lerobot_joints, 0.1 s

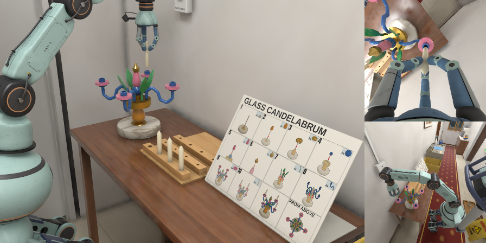R joints -4 29 49 -1 93 0, 564 37 320, -4 -1 -100, 100 8 -4, 10, tips 0 -14 147, 11 6 146, -11 6 147. Torso joints 175. Base. Camera -507 -1267 669, 65 66 -38, 71 -70 -1
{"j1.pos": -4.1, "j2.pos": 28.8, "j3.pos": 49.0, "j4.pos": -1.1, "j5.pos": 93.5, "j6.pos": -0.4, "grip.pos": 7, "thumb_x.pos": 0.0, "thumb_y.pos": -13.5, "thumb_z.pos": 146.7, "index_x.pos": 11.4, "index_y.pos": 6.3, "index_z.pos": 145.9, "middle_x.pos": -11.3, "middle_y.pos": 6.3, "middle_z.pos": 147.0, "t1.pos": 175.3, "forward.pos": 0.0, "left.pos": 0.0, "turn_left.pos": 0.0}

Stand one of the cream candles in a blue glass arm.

{"j1.pos": -4.3, "j2.pos": 29.2, "j3.pos": 49.9, "j4.pos": -1.4, "j5.pos": 92.5, "j6.pos": -0.1, "grip.pos": 0, "thumb_x.pos": 0.0, "thumb_y.pos": -0.1, "thumb_z.pos": 140.3, "index_x.pos": -1.9, "index_y.pos": -1.7, "index_z.pos": 138.6, "middle_x.pos": 4.0, "middle_y.pos": -5.5, "middle_z.pos": 136.6, "t1.pos": 175.3, "forward.pos": 0.2, "left.pos": -0.1, "turn_left.pos": 0.0}
